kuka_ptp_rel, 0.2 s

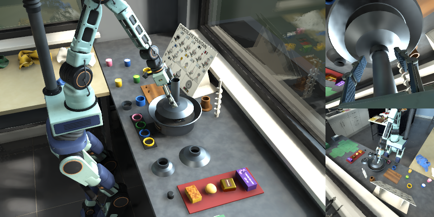R joints -26 21 -26 134 -28 5 55, 475 -33 924, 38 -18 -91, 41 91 -1, 80. Torso joints 372. Base. Camera -76 -1336 1971, 28 74 -62, 94 -35 0

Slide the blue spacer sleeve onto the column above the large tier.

PTP_REL {A1 -0.21, A2 -3.74, A3 0.98, A4 0.61, A5 0.73, A6 4.00, A7 -0.73}
